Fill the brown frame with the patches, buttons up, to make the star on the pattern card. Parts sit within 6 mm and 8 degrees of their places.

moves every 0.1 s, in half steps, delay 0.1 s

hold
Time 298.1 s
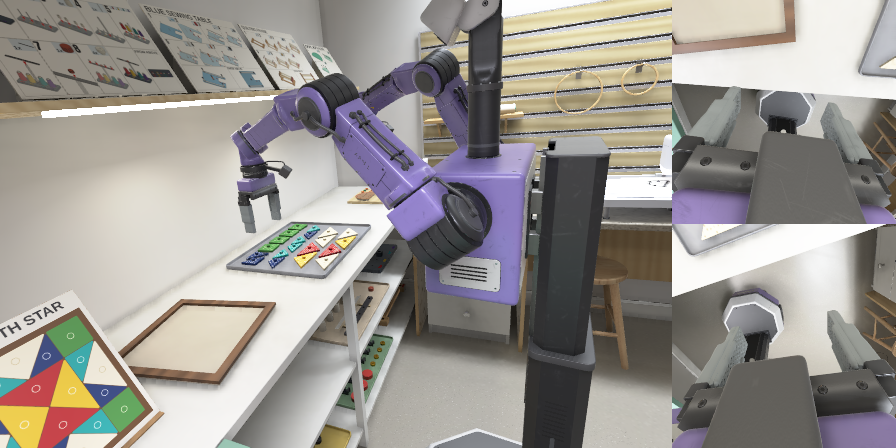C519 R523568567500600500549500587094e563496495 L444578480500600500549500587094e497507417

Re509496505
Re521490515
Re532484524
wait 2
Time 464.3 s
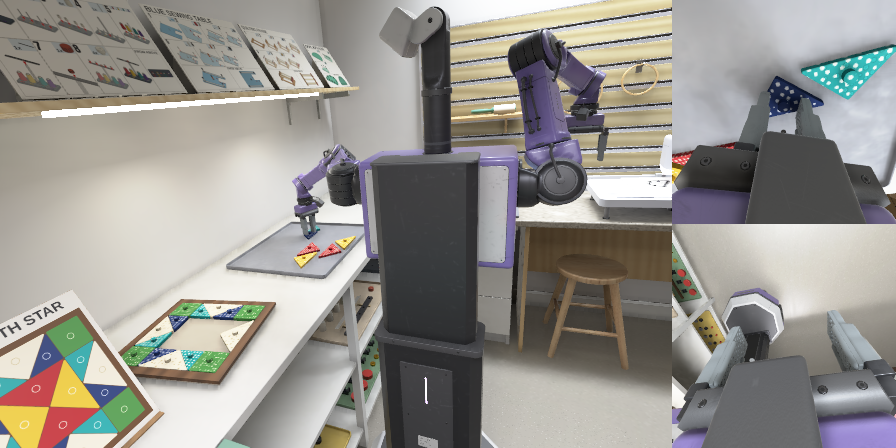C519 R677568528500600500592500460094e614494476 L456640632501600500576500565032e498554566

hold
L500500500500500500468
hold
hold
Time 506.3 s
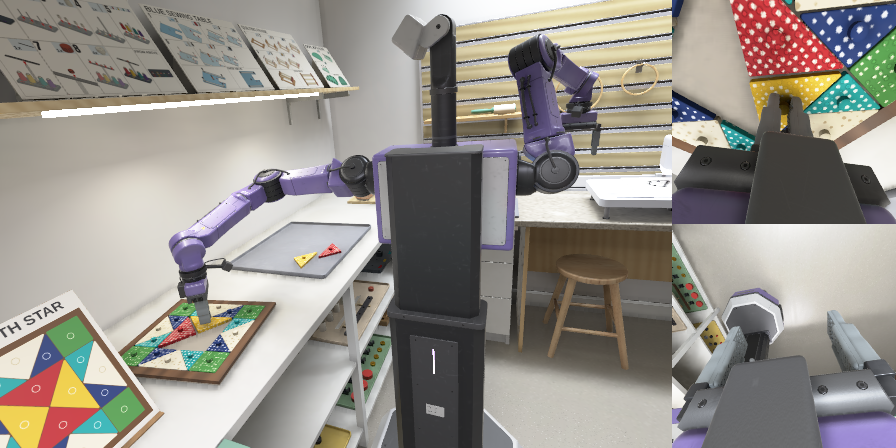C519 R687568550500600500592500460094e624494499 L394640471500600500472500596012e441564536

L500500500500500500520
hold
hold
hold
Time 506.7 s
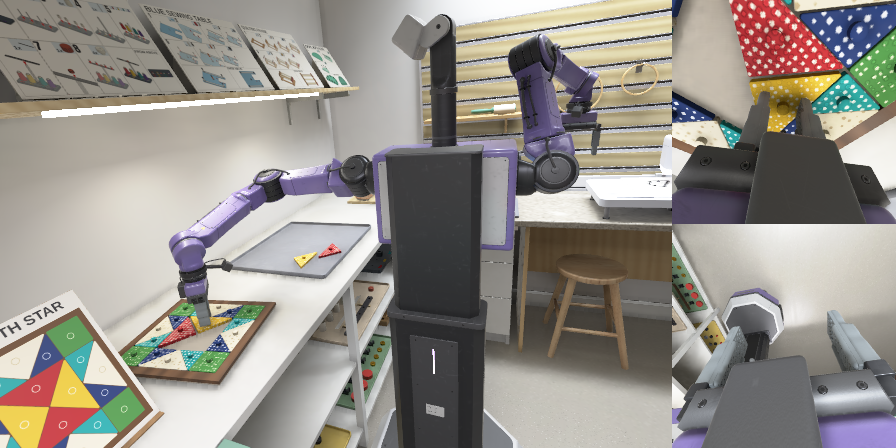C519 R687568550500600500592500460094e624494499 L394640471500600500472500596032e441563536

L500498500
L500484500
L502470503
L514454520500498500500
L527448542500496500500
L548454574500492500500
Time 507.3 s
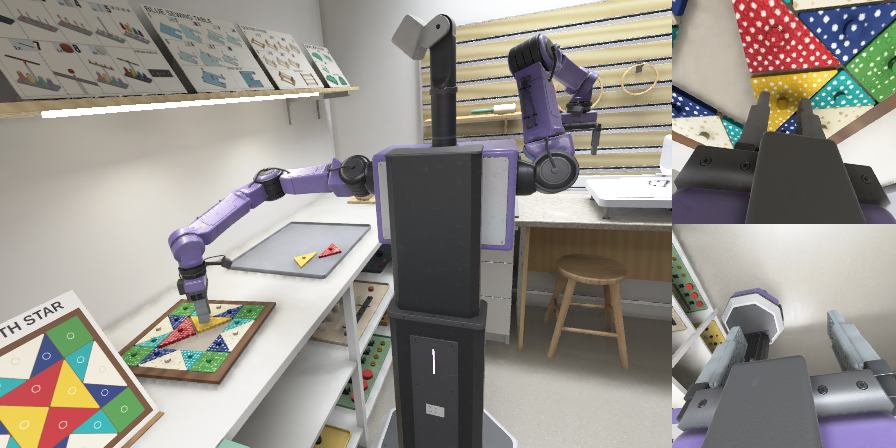C519 R687568550500600500592500460094e623494499 L395637471500600500472500596032e442562538

L565466601500490500500
L577480620500488500500e562404598
L584490629499486498500e575406597
L586496633499486498500e584416592
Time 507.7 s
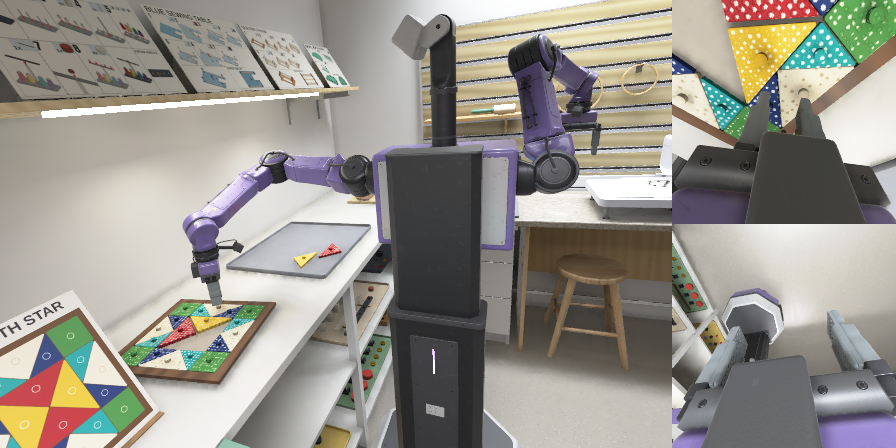C519 R687568550500600500592500460094e623494499 L402631484499600500468499595032e447549549

L590500635501488497500
L589500633501488497500
L590502635501488497500
L587500634499486498500
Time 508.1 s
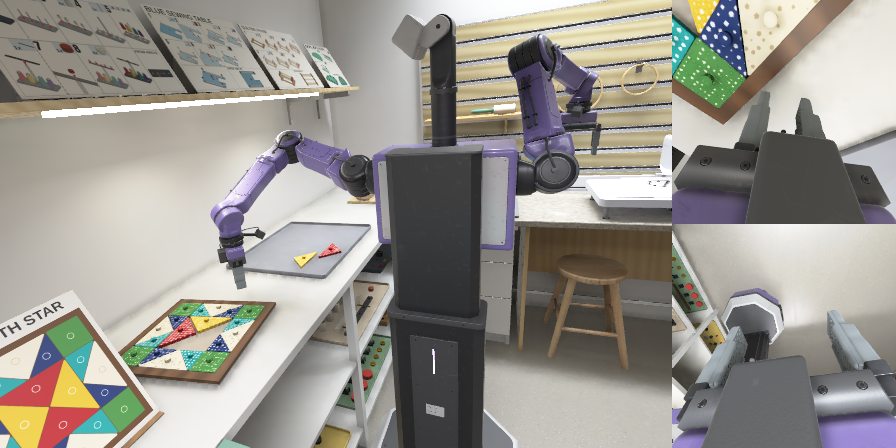C519 R687568550500600500592500460094e623494499 L413631501499600500462500592032e460537563

L587500634499486498500e618448559
L587500634499486498500e620456551
L588500632501486497500e623460544
L588500632502486499500e627462535
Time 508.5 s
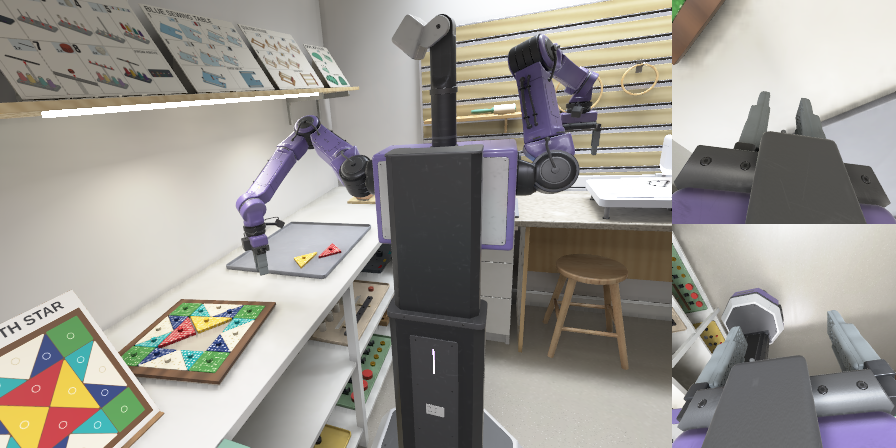C519 R687568550500600500592500460094e623494499 L428631524499600500455500589032e477528572

L588500632502486499500e628466525
L586500633502488499500e627470516
L585502631500488500500
L579504620500488500500
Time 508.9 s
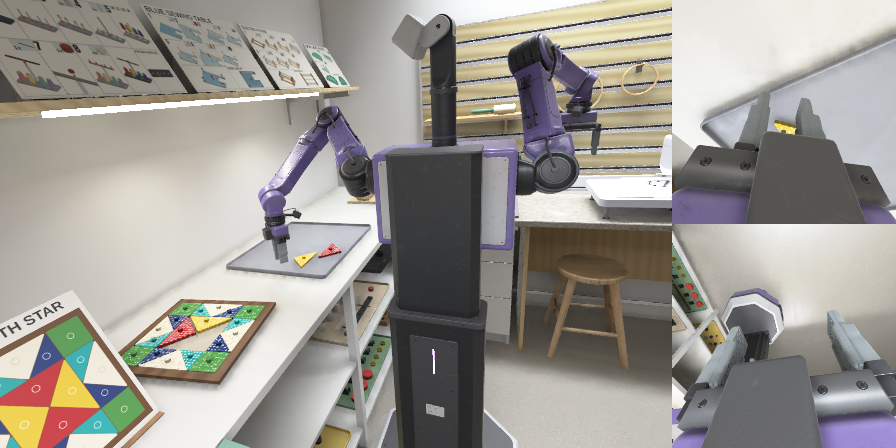C519 R687568550500600500592500460094e623494499 L439631541500600500449500586032e497522577

L570506608500490500500
L555508583502492499500e565494497
L538512561502494499500
L524512537
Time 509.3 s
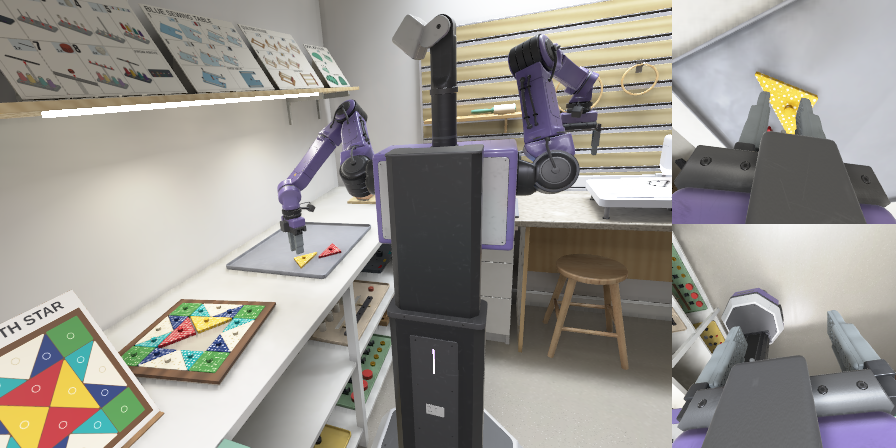C519 R687568550500600500592500460094e623494499 L452632561499600499444500583032e512520577

L512510521
hold
hold
hold
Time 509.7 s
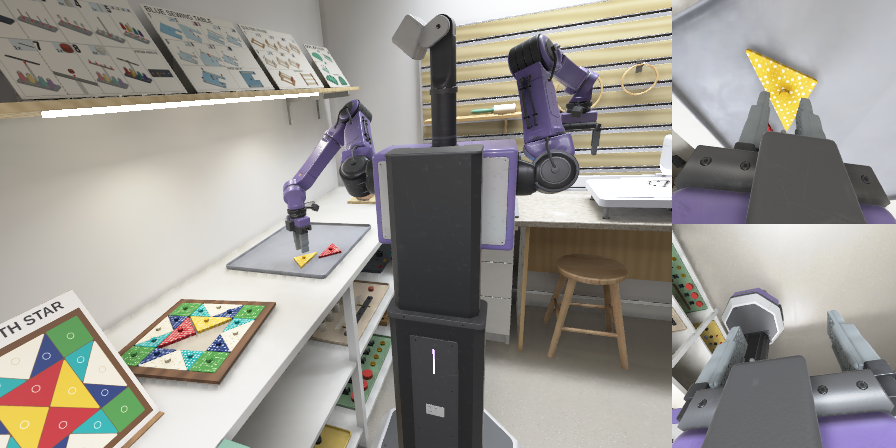C519 R687568550500600500592500460094e623494499 L455633565500600500442500582032e515520577

hold
L501516502
L502532503
L501542502
L501540502
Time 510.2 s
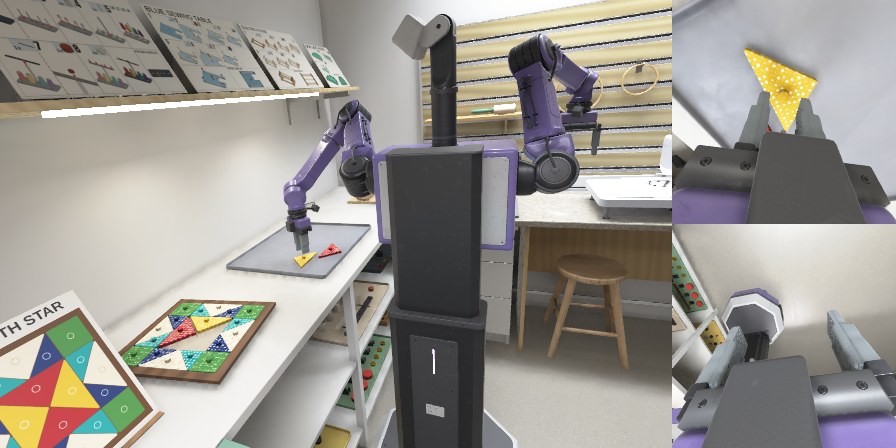C519 R687568550500600500592500460094e624494499 L455635566500600500443500582032e514521578

L500530500
L500520500
L500510500
hold
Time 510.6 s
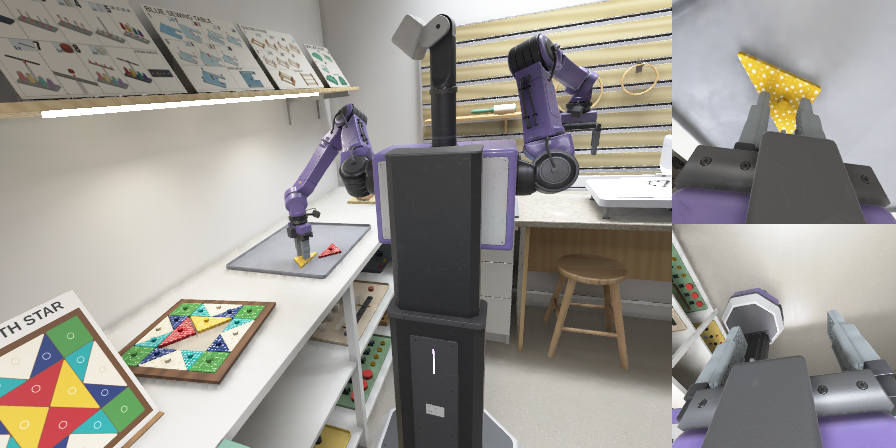C519 R687568550500600500592500460094e624494499 L455640566500600500443500582032e511523579

hold
L500502500500500500468
hold
hold
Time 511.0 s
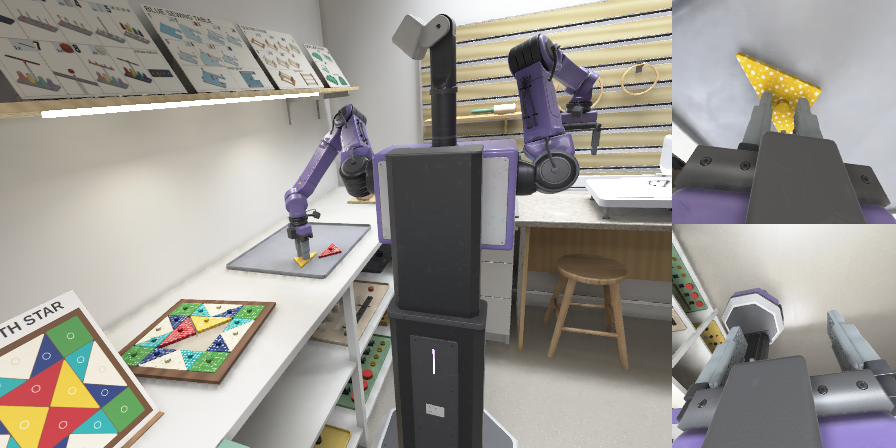C519 R687568550500600500592500460094e624494499 L455641566500600500443500582012e510524580

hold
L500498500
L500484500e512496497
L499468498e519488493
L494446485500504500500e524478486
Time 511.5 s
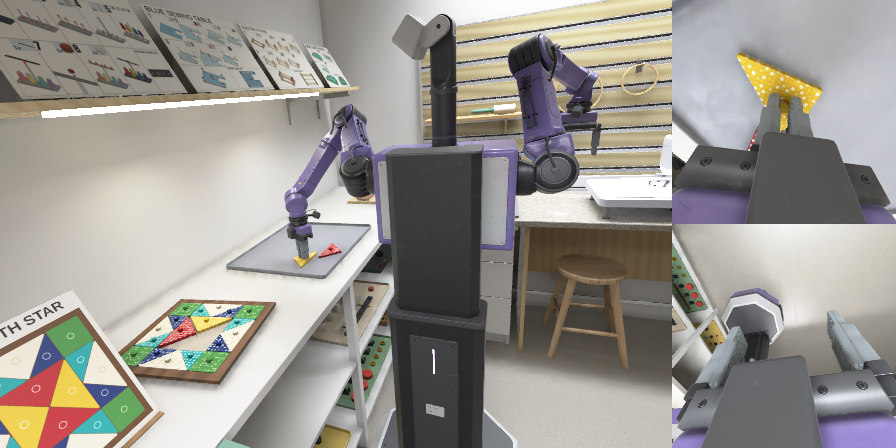C519 R687568550500600500592500460094e623494499 L455641566500600500443500582012e510524580

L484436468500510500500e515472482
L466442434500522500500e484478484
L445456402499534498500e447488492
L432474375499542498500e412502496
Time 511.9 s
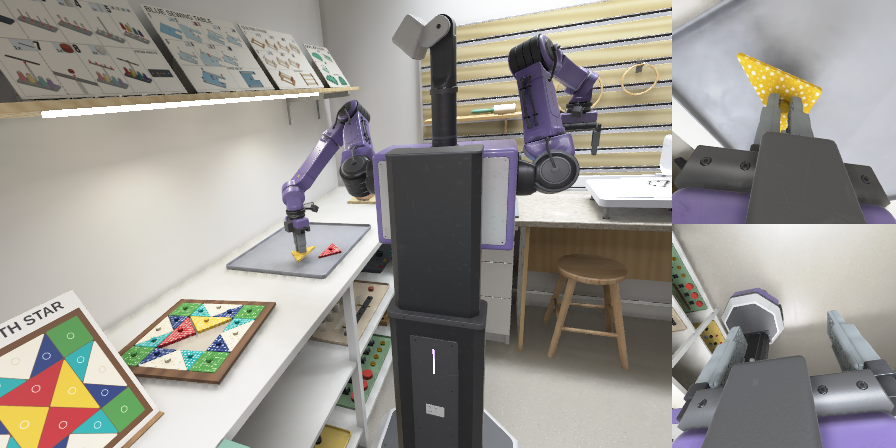C519 R687568550500600500592500460094e624494499 L453632563500600500446499584013e513520577

L425488363499546498500e389514495
L423496360500546500500e378524492
L424500357498548501500
L423500355499548503500
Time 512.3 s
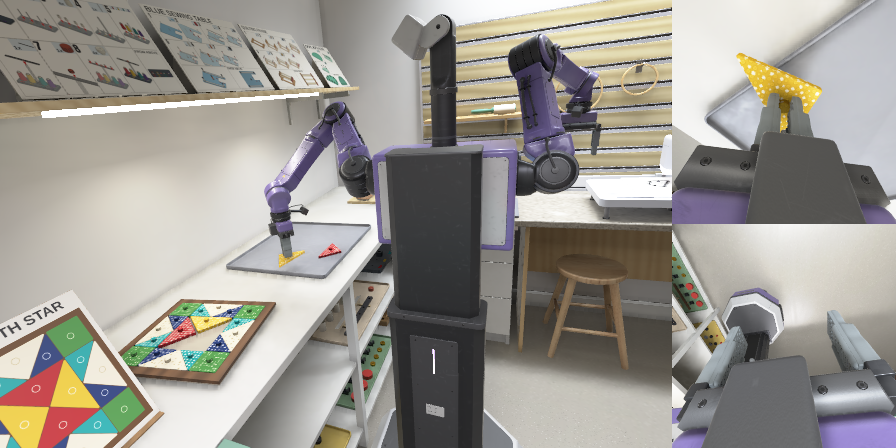C519 R687568550500600500592500460094e624494499 L443629544501600501466500594012e498521576

L423500355499548503500
L421500356498548501500e372548459
L421500356498548501500e377556451
L421500356498548501500e382562444
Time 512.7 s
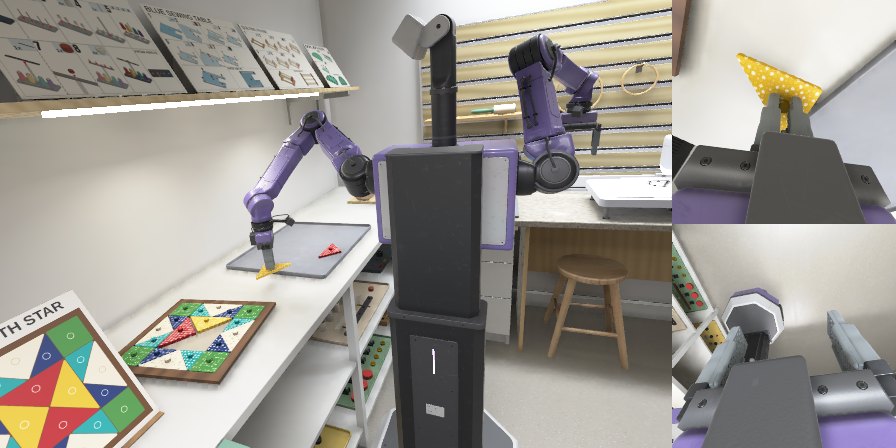C519 R687568550500600500592500460094e624494499 L431629522501600501490499600012e478526572

L423500355498548501500e387566434
L423500355498548501500e393570423
L423500355499548503500e400580419
L421500356499548503500
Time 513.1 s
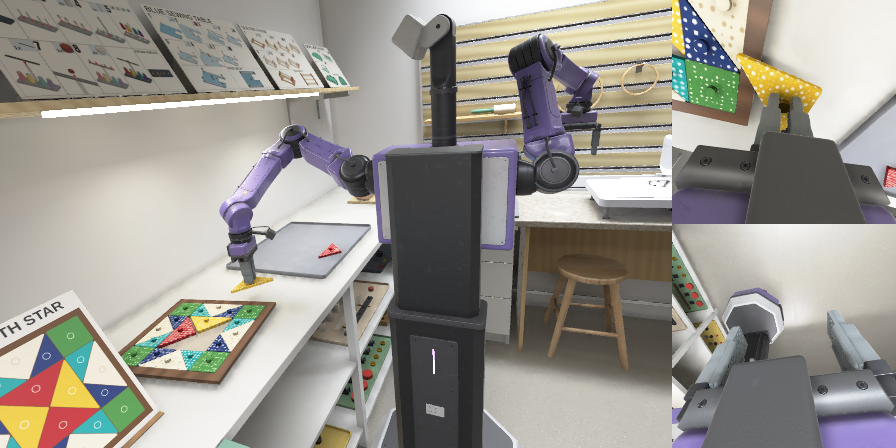C519 R687568550500600500592500460094e624494499 L419629501501600500515499599012e460536562

L421500356499548503500
L421500356498548501500
L422502358498548501500
L420502359498548501500
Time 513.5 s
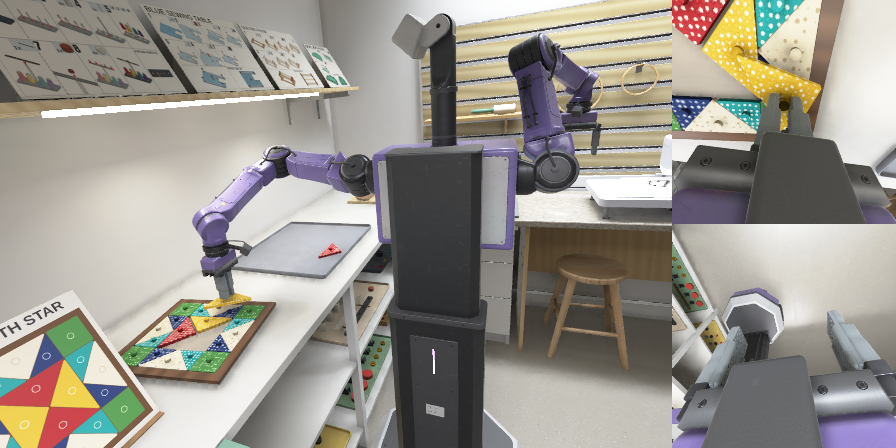C519 R687568550500600500592500460094e624493499 L409629482500600500536499593012e447549549

L423504360499548503500
L430508372501544502500e476584359
L439514387501538502500e487562362
L454520418501528502500
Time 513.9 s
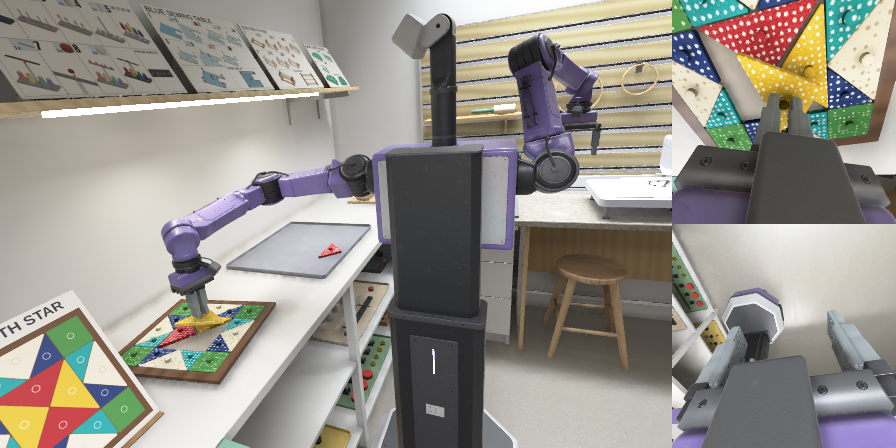C519 R687568550500600500592500460094e624493499 L396630458501600500561500579012e440567529

L469526446500518504500
L485526474
L492520491
hold
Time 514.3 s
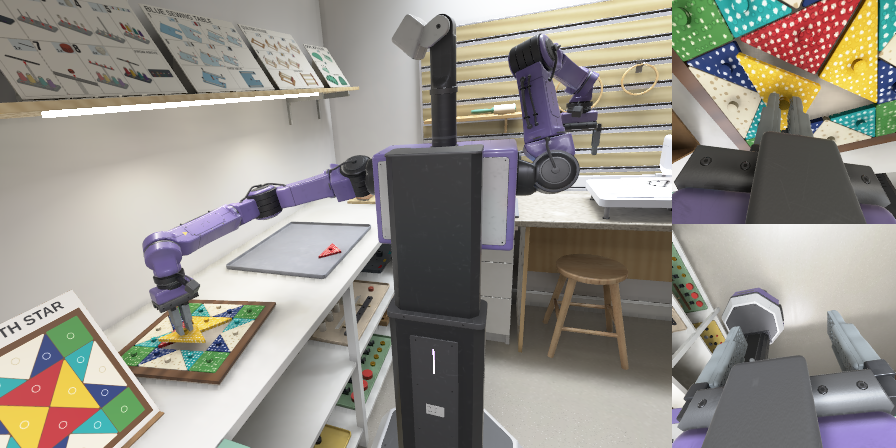C519 R687568550500600500592500460094e624494499 L390633448501600500570500571012e439572515

hold
hold
hold
L501510502500504500500
L501520502500506500500
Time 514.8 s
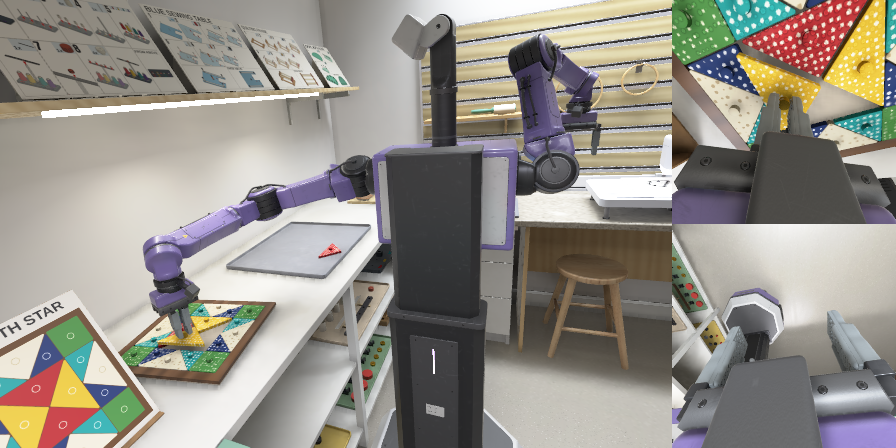C519 R687568550500600500592500460094e624494499 L390634447500600500571500571012e439572515

L501528502
L498528501500504500500
L495524499
L494518497
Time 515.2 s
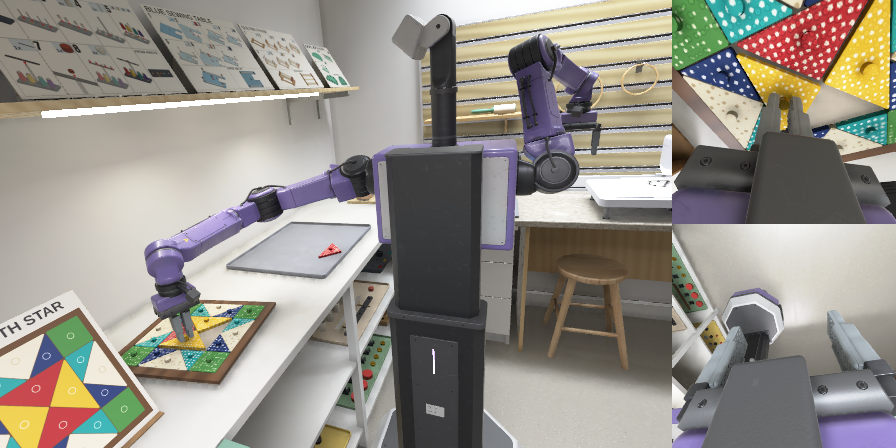C519 R687568550500600500592500460094e623494499 L390637448500600500572500569012e440573514

L494512497
hold
hold
hold
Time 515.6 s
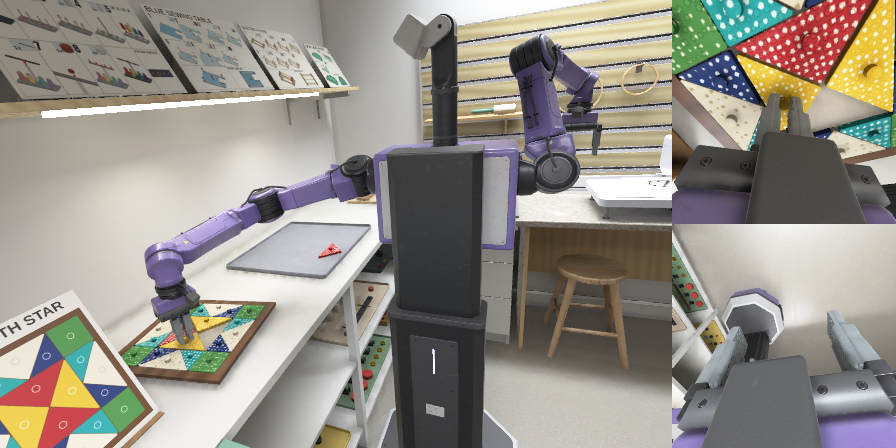C519 R688568550500600500592500460094e624494499 L390639447500600500573500569012e440574513

hold
L495498499
L495486499
L496478498
L499470498
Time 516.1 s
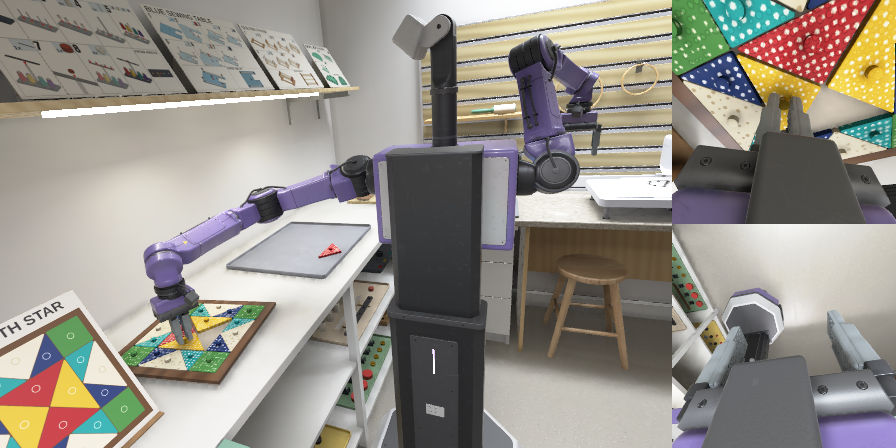C519 R687568550500600500592500460094e624494499 L389638447500600500573500569012e440574513

L503474501
hold
hold
hold
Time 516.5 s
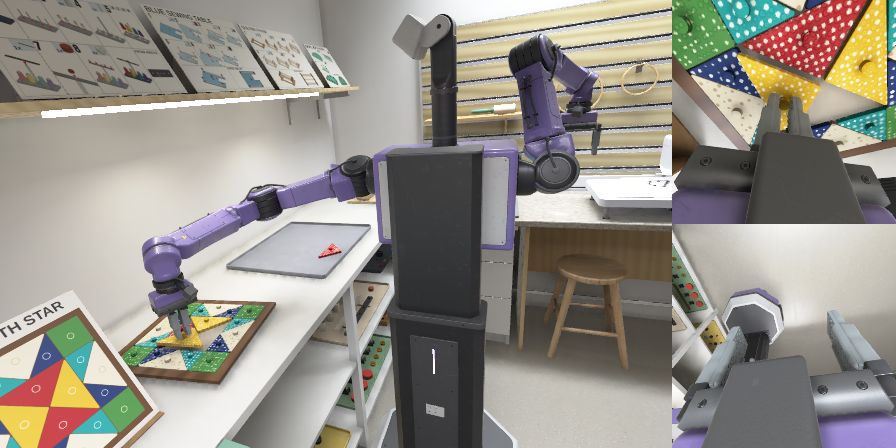C519 R687568550500600500592500460094e623494499 L389635447500600500573500569012e439572514

hold
L500500500
hold
hold
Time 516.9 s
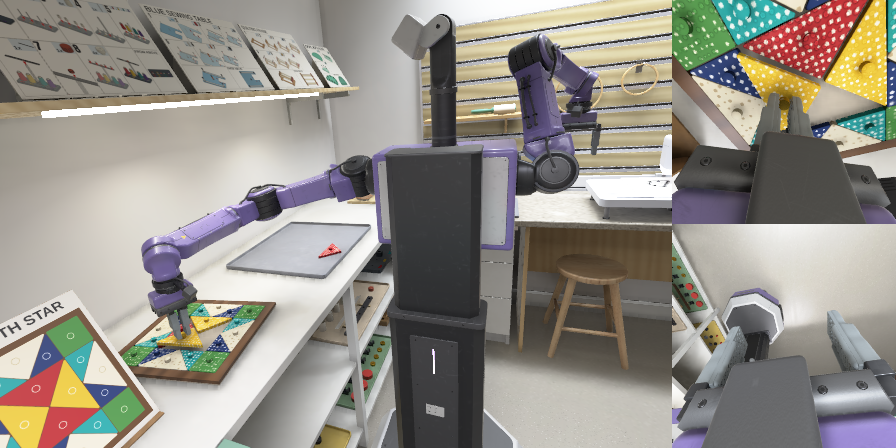C519 R687568550500600500592500460094e623494499 L389635447500600500573500569012e439572514

L503508501
L506518503500502500500
L508524502
L505526501
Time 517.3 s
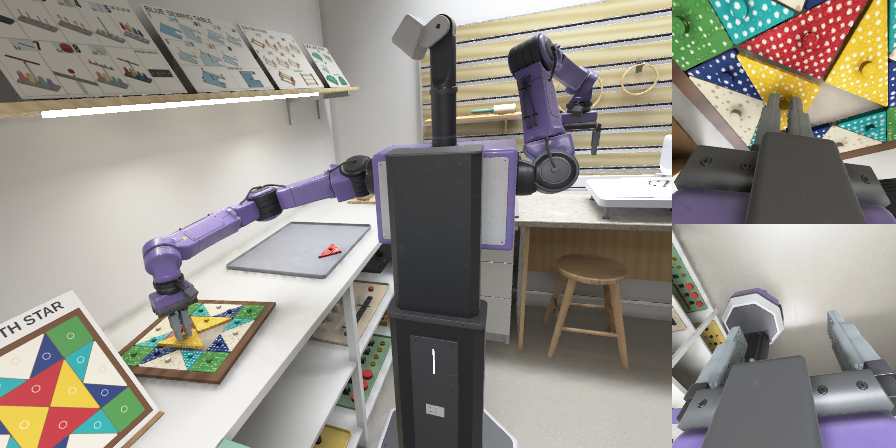C519 R687568550500600500592500460094e624494499 L389636447500600500573500568012e440572514

L499524498
L495520496
hold
L495510496
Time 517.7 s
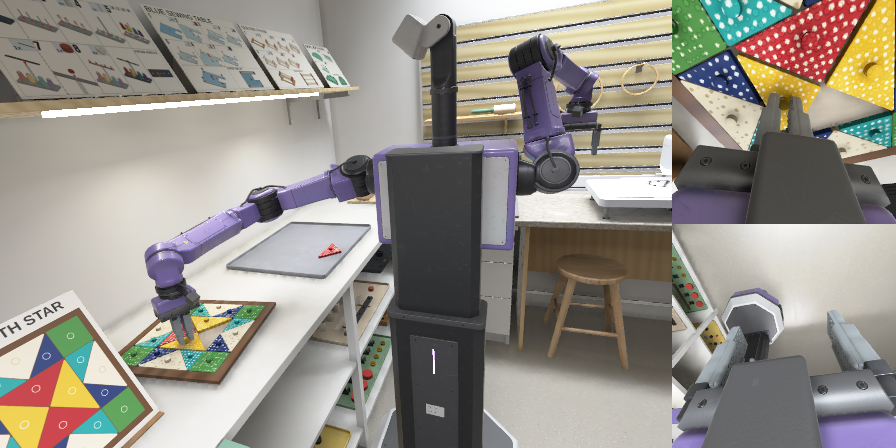C519 R687568550500600500592500460094e624494499 L390639447500600500573500568012e440573514

hold
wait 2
L495498499
L495486499e500504500
L496476498e499498503
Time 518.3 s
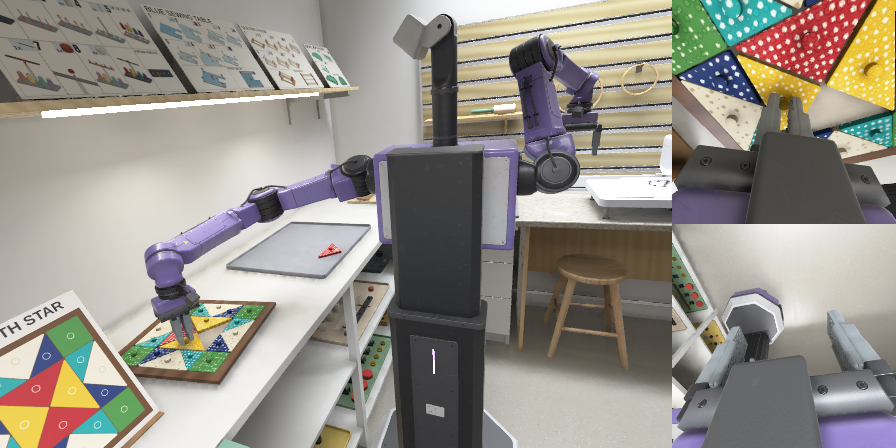C519 R688568550500600500592500460094e624494499 L390639447500600500574500568012e440573513

L499470498
L502474499
hold
hold
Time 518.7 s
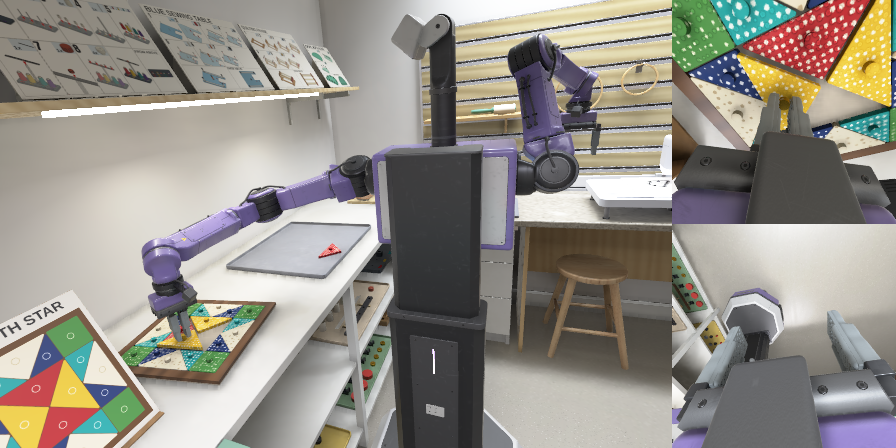C519 R687568550500600500592500460094e623494499 L389635447500600500573500568012e440573513

hold
hold
hold
hold
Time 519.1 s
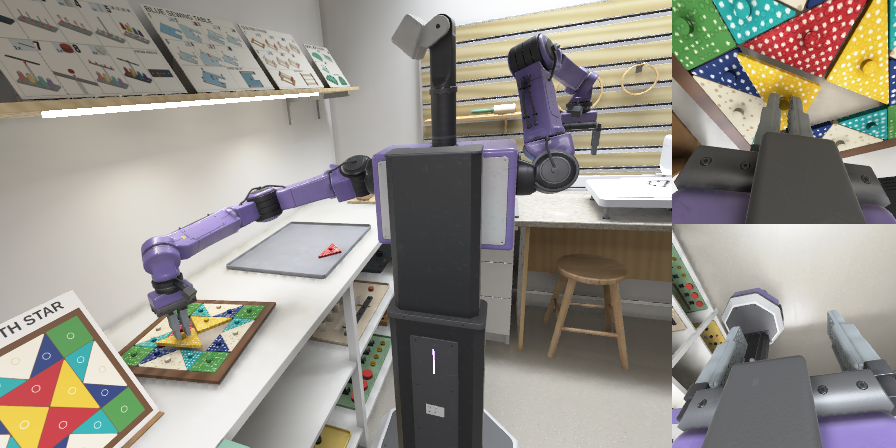C519 R687568550500600500592500460094e624494499 L389635447500600500573500568012e440573513

L505498504
L508498507
L508506507
L506516506
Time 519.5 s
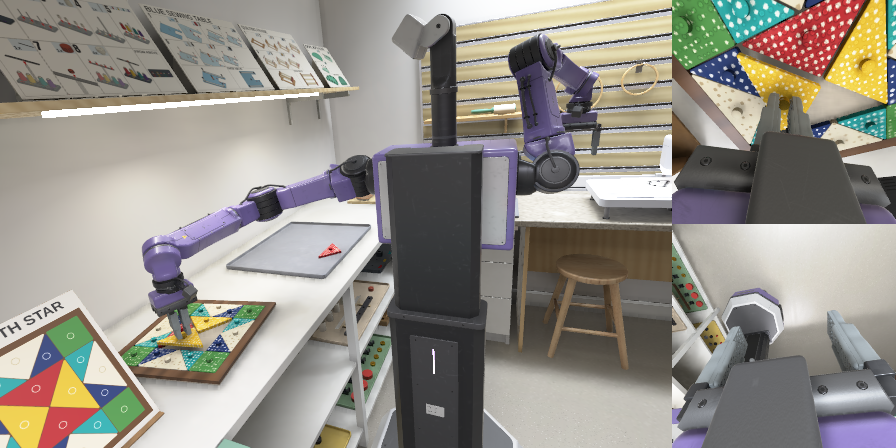C519 R687568550500600500592500460094e624494499 L389635447500600500573500568012e440573514

L503526501
L500528500
L496526498
L494520497
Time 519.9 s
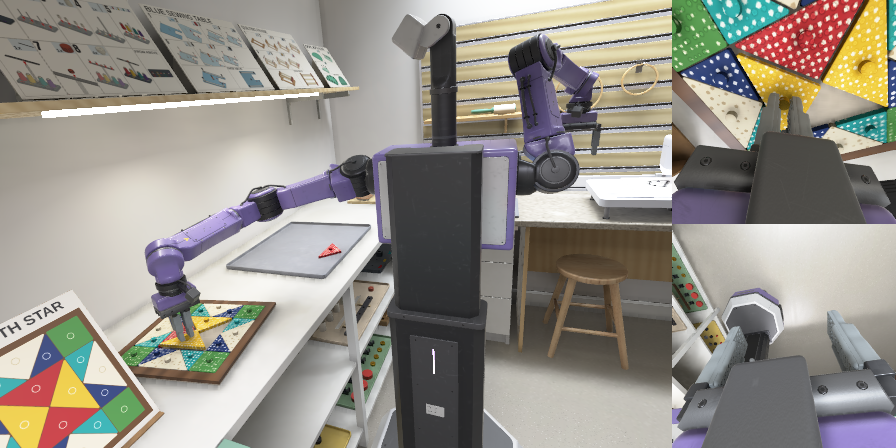C519 R687568550500600500592500460094e624494499 L390637448500600500573500568012e440573515

L494512497
hold
hold
hold
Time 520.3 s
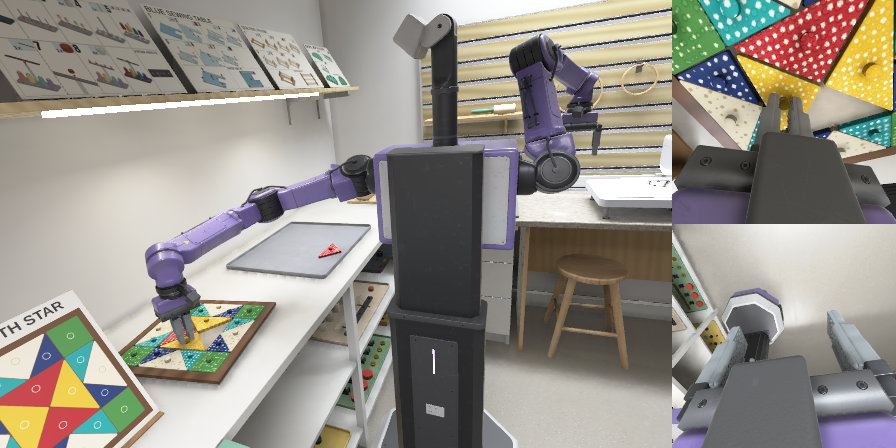C519 R688568550500600500592500460094e624494499 L390639448500600500573500568012e440574514

hold
L495496499
L495484499
L496476498
L499470498
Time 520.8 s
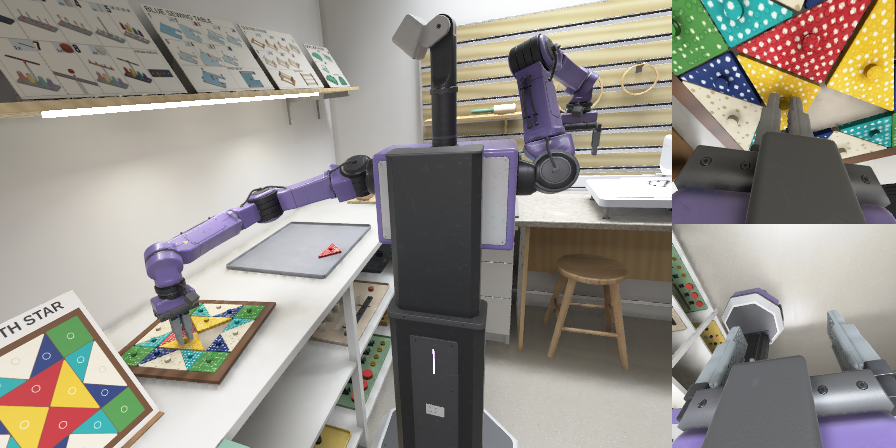C519 R687568550500600500592500460094e624494499 L389638447500600500573500568012e440574514

L502474499
hold
hold
hold
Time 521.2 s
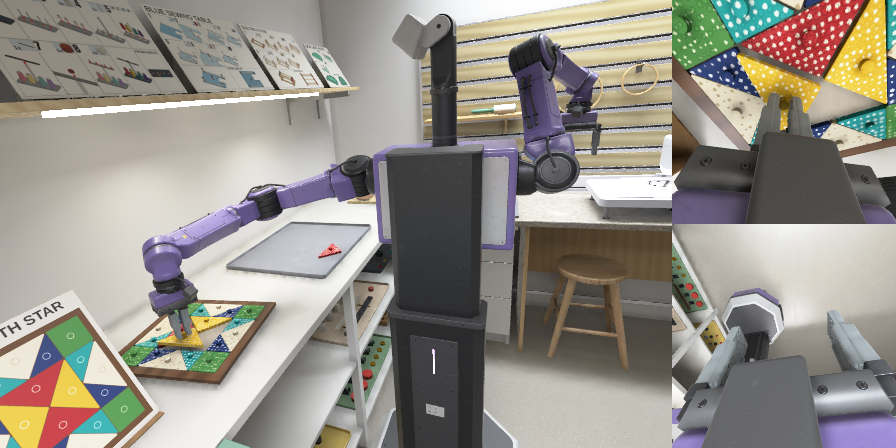C519 R687568550500600500592500460094e623494499 L389635447500600500573500568012e439572514

hold
hold
hold
L504508502
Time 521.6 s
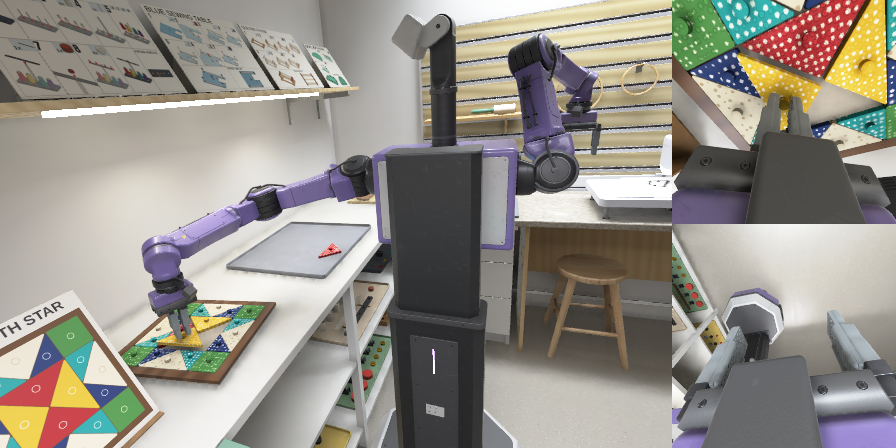C519 R687568550500600500592500460094e624494499 L389635447500600500573500568012e439572514

L506518503
L506526503
L504528502
L500524500
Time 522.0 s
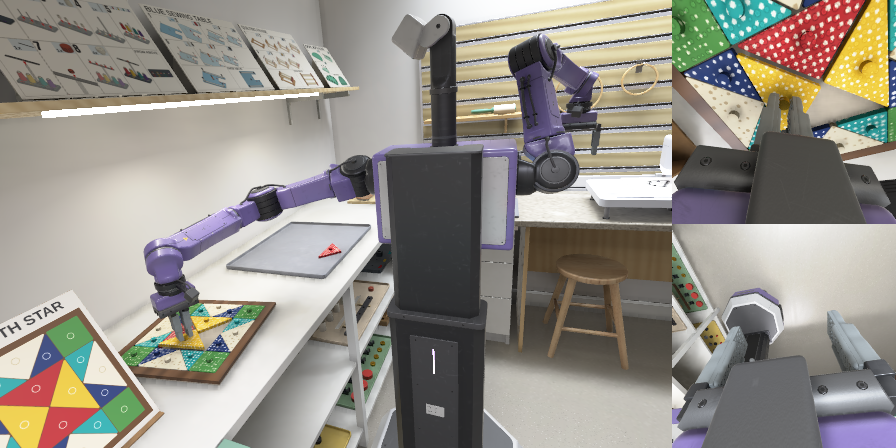C519 R687568550500600500592500460094e624494499 L390637448500600500573500568012e440572515

L495520496
hold
hold
hold
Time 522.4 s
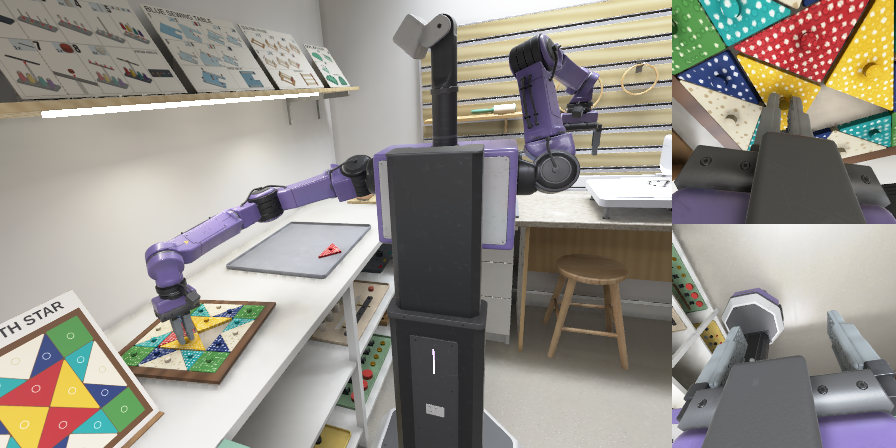C519 R688568550500600500592500460094e624494499 L390639448500600500573500568012e440573514

hold
L496496498
L496484498
L496476498e499498503
L497470499
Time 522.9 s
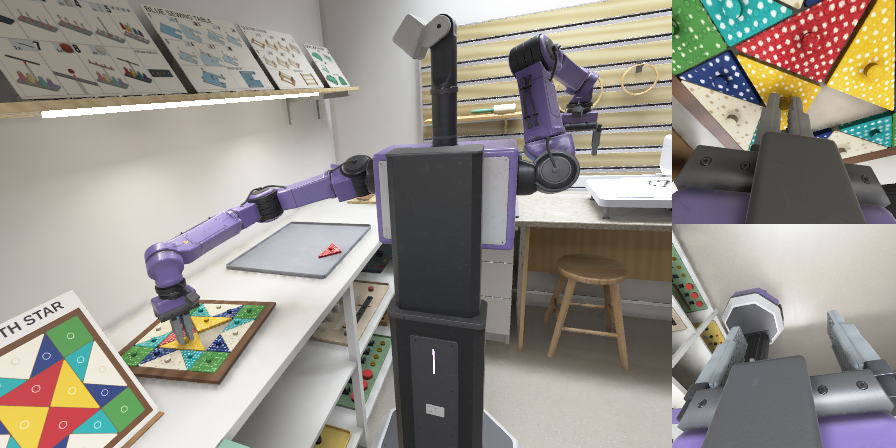C519 R687568550500600500592500460094e624494499 L389639447500600500573500568012e440573513

L500474500
hold
hold
hold
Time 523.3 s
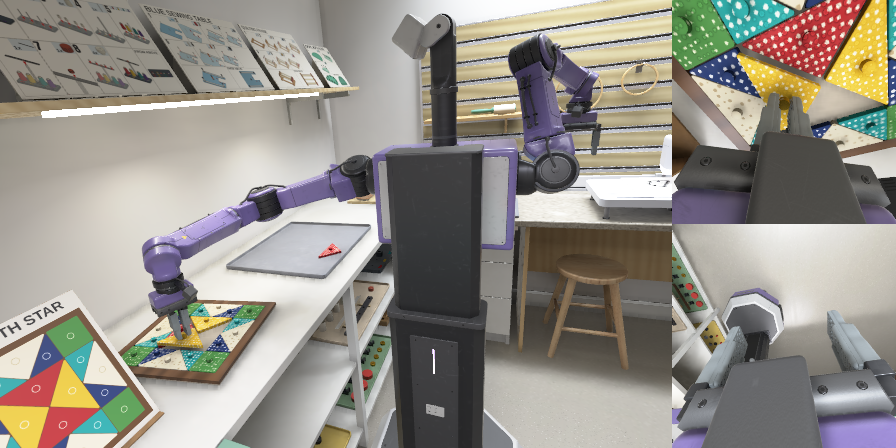C519 R687568550500600500592500460094e623494499 L389635447500600500573500568012e440573514

L500500500
hold
hold
L504504502
L507510505
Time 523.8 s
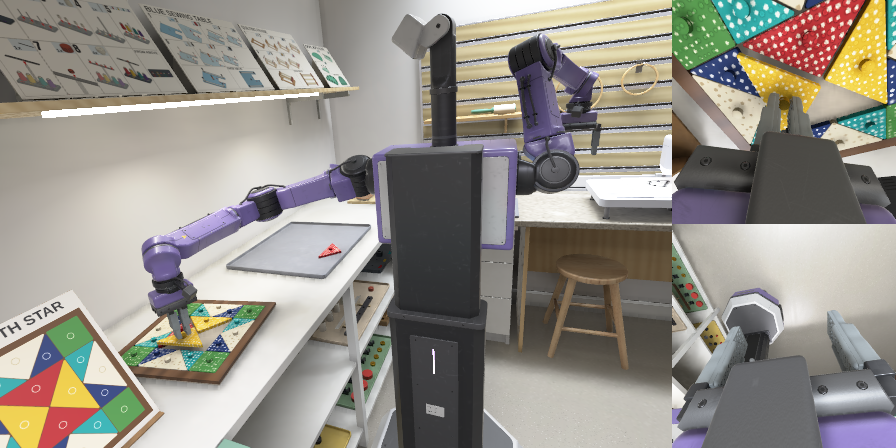C519 R687568550500600500592500460094e624494499 L389634447500600500573500568012e440573514

L507518505
L504522502
L499520498
L495518496
